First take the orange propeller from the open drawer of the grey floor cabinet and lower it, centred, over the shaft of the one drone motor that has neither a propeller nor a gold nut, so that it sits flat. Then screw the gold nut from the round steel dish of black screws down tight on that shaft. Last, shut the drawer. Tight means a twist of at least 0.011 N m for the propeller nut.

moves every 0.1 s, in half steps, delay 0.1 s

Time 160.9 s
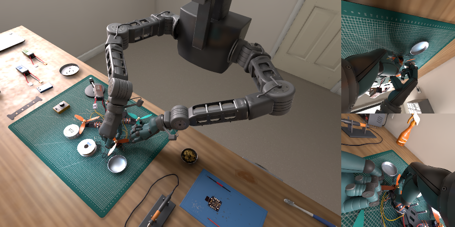C551 R453671347497600492464492407007t517531606i518563608m506544571r490540564e444623463 L462658351402483489519402489000t533422595i528391622m505460564r490463559e600618364

R500484500m500500502
R500490500m500500502
Rm500500502
hold
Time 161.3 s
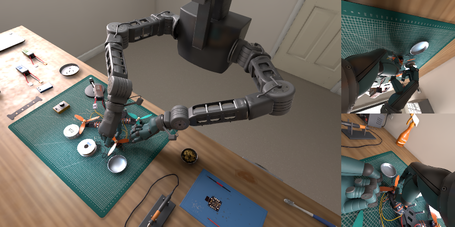C551 R453669347497600492464492407006t517532606i518563608m506543574r490540566e444622463 L462658351402483489519402489000t533422595i528391622m505460564r490463559e600618364

Rm500500501
hold
R500504500
R502510499
R502512499
R500510500
hold
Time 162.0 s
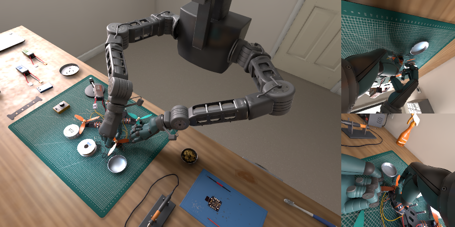C551 R453670346497600492464492407006t517532606i518563608m506543574r490540566e444623463 L462658351402483489519402489000t533422595i528391622m505460564r490463559e600618364

hold
hold
Rt501504500i501495500
hold
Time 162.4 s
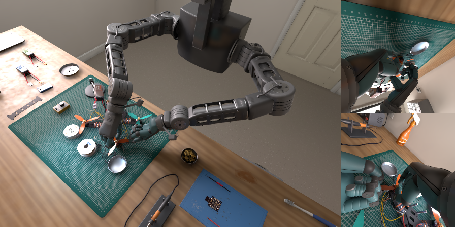C551 R453671347497600492464492407005t517533606i518562608m506543574r490540566e444623463 L462658351402483489519402489000t533422595i528391622m505460564r490463559e600618364

Ri500495500
Rt500502501i500495500
Rt500497500i501495500
R500500498i501495500
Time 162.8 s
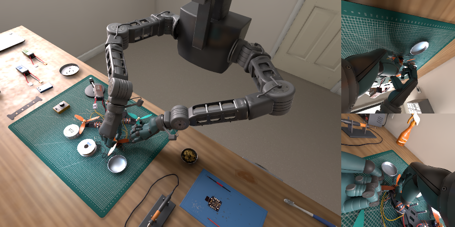C551 R453671347497600492464492407000t518535607i518556608m506543574r490540566e444623463 L462658351402483489519402489000t533422595i528391622m505460564r490463559e600618364

Rt500500499i500498499
R502502500t500505498i500496497m500500497r500500498
Rt501508497i501494495r500500497
Rm500500497
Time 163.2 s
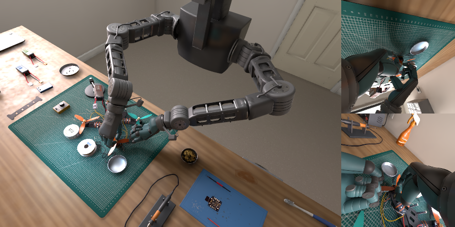C551 R453671346497600492464492407000t518535606i519554608m506543572r490540564e444623463 L462658351402483489519402489000t533422595i528391622m505460564r490463559e600618364

Rt501508497i502492495m500500497r500500497
Rm500500497r500500497
Rm500500497
Rm500500497r500500497
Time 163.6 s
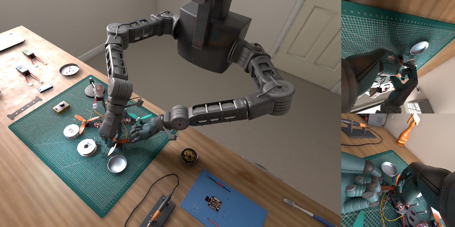C551 R453671347497600492464492407000t518536606i520554608m506543568r490540560e444623463 L462658351402483489519402489000t533422595i528391622m505460564r490463559e600618364

hold
Rm500500497r500501497
hold
L499500498
Rm500501498r500501499 L494500480
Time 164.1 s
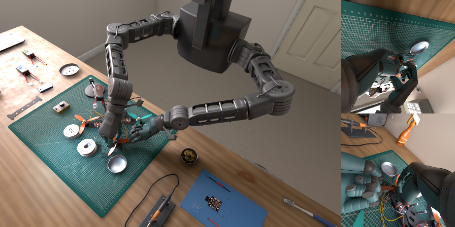C551 R453671347497600492464492407000t518536606i520554608m506543565r490541557e444623463 L462658351402483489519402489000t533422595i528391622m505460564r490463559e600618364

L490500465
L485500470
Rm500501499r500501499 L482500490
L490500506
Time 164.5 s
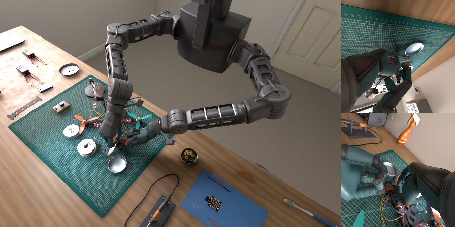C551 R453671347497600492464492407000t518536606i520554608m506545563r490542556e444623463 L459658346402483489519402489000t533422595i529391621m505460564r490463559e598623363

L503500513
L508500518i499499500
L506502520e499472504
L501500521i497499500e497476503
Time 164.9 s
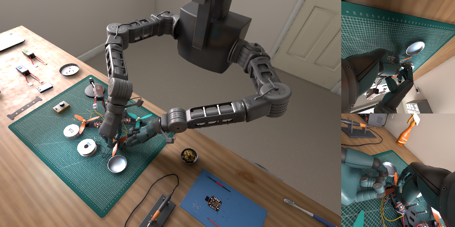C551 R453671347497600492464492407000t518536606i520554608m506545563r490543556e444623463 L460658348402483489518402490000t533422595i531390621m505460564r490463559e598619364

L499500522e497480503
L495500521e493488503
L492500519i498500500e496498501
L496500518e502508499
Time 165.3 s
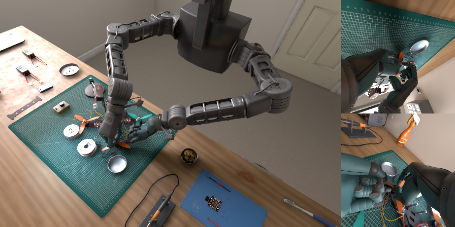C551 R453671347497600492464492407000t518536606i520554608m506545563r490543556e444623463 L460658352402484489518402490000t533422595i528389621m505460564r490463559e597616364

L503500513e507512497
L512500491i501501500e519516496
L519500474e524524495
L514500477
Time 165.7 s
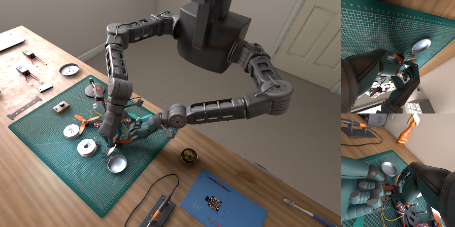C551 R453671347497600492464492407000t518536606i520554608m506545563r490543556e444623463 L462658351402483489518402489000t533422595i528390621m505460564r490463559e600619364

Li501500500
hold
hold
L495502485
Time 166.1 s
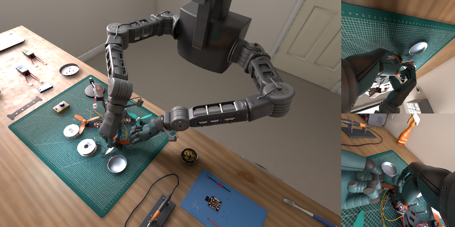C551 R453671347497600492464492407000t518536606i520554608m506545563r490543556e444623463 L462658350402483489519402489000t533422595i529390621m505460564r490463559e601620363

L488500473
L481502475
L481500492
L492500506
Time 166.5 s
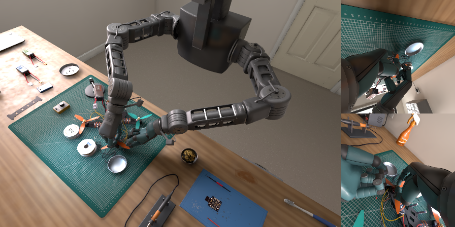C551 R453671347497600492464492407000t518536606i520554608m506545563r490543556e444623463 L459659346402483489519402489000t533422595i529390621m505460564r490463559e598624363

Rt502508496i500492496 L505500515
L508500520
L505500522i498500500
L499500522
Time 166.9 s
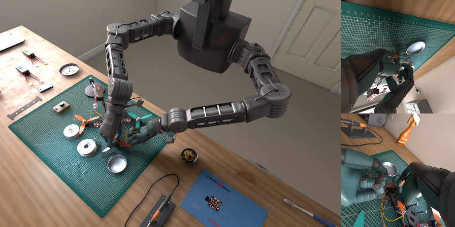C551 R453671346497600492464492407000t518536606i519554608m506545563r490543556e444623463 L460659348402483489518402490000t533422595i531390621m505460564r490463559e598620364

L495500523i497500500
L491498522
L489498520i498500500e487486503
L494498517e493488503
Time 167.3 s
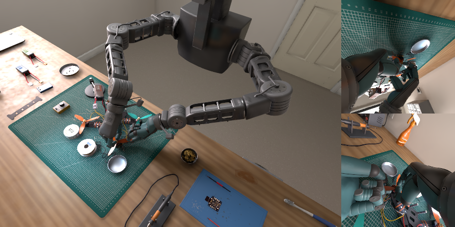C551 R453671347497600492464492407000t518536606i519554608m506545563r490543556e444623463 L460659353402483489518402489000t533422595i528390621m505460564r490463559e597617364

L504498511
L516500493e517506498
L522500478i501500500e526518496
L516502477e519516496
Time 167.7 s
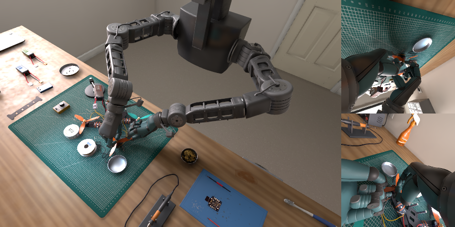C551 R453671347497600492464492407000t518536606i519554608m506545563r490543556e444623463 L462658352402483489519402489000t533422595i528390621m505460564r490463559e599618364

Li501500500
hold
hold
L502500500
Rt502506497i501495497
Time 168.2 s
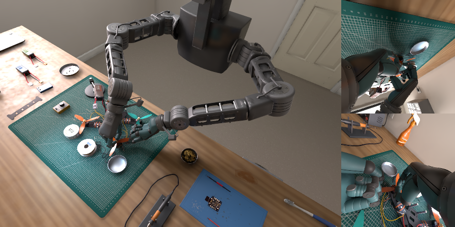C551 R453671347497600492464492407000t518536606i519554608m506545563r490543556e444623463 L462658351402483489519402489000t533422595i528390621m505460564r490463559e600619364

Rt501505498i500496498
Rt501504498i500497498
Rt501503498m500499501r500500501
Rt500502499i500498499m500499502r500499502
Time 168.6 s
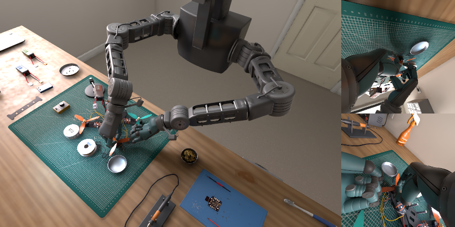C551 R453671347497600492464492407000t518535606i519555608m506545563r490543556e444623463 L462658351402483489519402489000t533422595i528390621m505460564r490463559e600619364

Rm500499503r500499503
Rm500500503r500499503
Rm500500503 L500500500
Rt500501499m500500503r500500502
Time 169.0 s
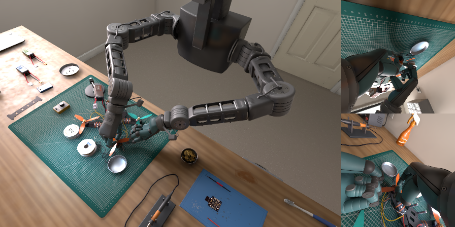C551 R453671347497600492464492407000t518535606i519555608m506544567r490542559e444623463 L462658351402483489519402489000t533422595i528390621m505460564r490463559e600619364

Ri500499499m500500502r500500501
Rt500501500i500499500m500500499r500500499
Rt500499500i500501500r500500499
Rt500497500i499503500
Rt500495502i499505500
Rt500496500
Rt500501500i500504500m500500502r500499502
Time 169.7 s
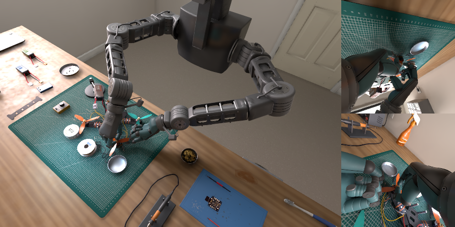C551 R453671347497600492464492407005t518531607i518559608m507544566r490542559e444623463 L462658351402483489519402489000t533422595i528390621m505460564r490463559e600619364

Rt500502499m500500505r500499504
Ri500501499m500500506r500499505
Rm500500505r500500504
Rr500500503
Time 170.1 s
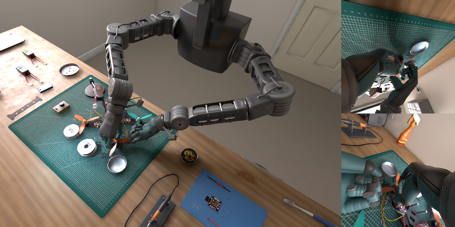C551 R453671347497600492464492407005t518533606i518561608m507544572r490540564e444623463 L462658351402483489519402489000t533422595i528390621m505460564r490463559e600619364

Rm500500502
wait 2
R500502500
R502504500
hold
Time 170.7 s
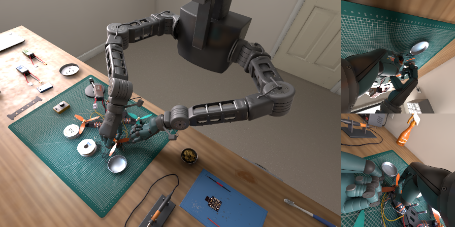C551 R453671347497600492464492407005t518533606i518561608m507544574r490540566e444623463 L462658351402483489519402489000t533422595i528390621m505460564r490463559e600619364

hold
hold
Rt500504500i501495500
hold
hold
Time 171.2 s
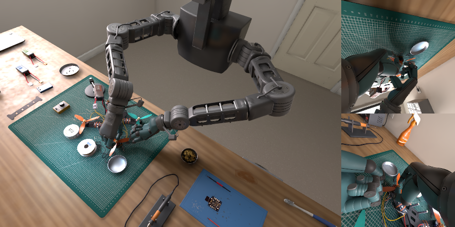C551 R453671347497600492464492407002t518535606i519559608m507544574r490540566e444623463 L462658351402483489519402489000t533422595i528390621m505460564r490463559e600619364

Rt500498500i500495500
Rt500498500i500499500
Rt500502499i500497498m500500499r500500499
Rt500506497i501495496m500500497r500500497
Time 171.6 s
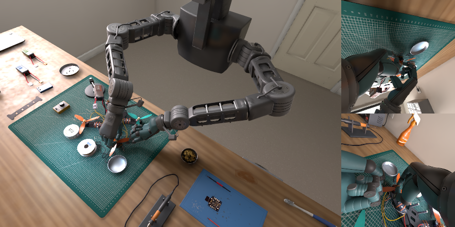C551 R453671346497600492464492407001t518534606i519556608m507544574r490540566e444623463 L462658351402483489519402489000t533422595i528390621m505460564r490463559e600619364

Rt500507497i501494496
R500500500t501507497i502493496m500500497r500500497
Rm500500497r500500497
Rm500500497
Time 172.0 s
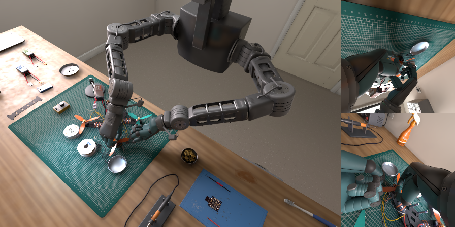C551 R453671347497600492464492407000t518536606i520555607m507544571r490541562e444623463 L462658351402483489519402489000t533422595i528390621m505460564r490463559e600619364

Rm500500497r500500497
Rm500500497
Rm500500497r500501497
hold
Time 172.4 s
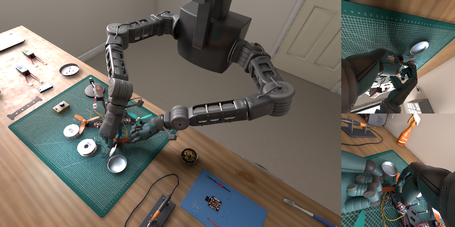C551 R453671347497600492464492407000t518536606i520555607m507544566r490541559e444623463 L462658351402483489519402489000t533422595i528390621m505460564r490463559e600619364

Rm500500497r500501498 L499500498
L494500480
L488500464
Rm500501499r500501499 L483500469
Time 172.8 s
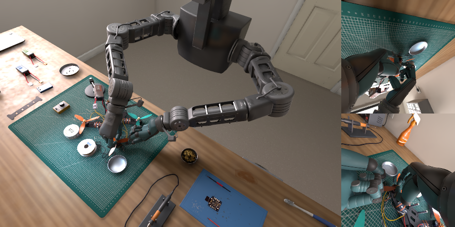C551 R453671347497600492464492407000t518536606i520555607m507544563r490542557e444623463 L461658347402483489518402489000t533422595i528390621m505460564r490463559e599622363

L482500488
L492500506
L505502515
L508500520
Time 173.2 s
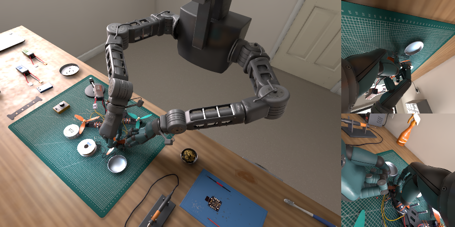C551 R453671347497600492464492407000t518536606i520555607m507545563r490543556e444623463 L460658347402483489518402490000t533422595i530391621m505460564r490463559e598622363

L505500522
L499500522e493474504
L495500523i498499500e493476504
L491498521e493488503
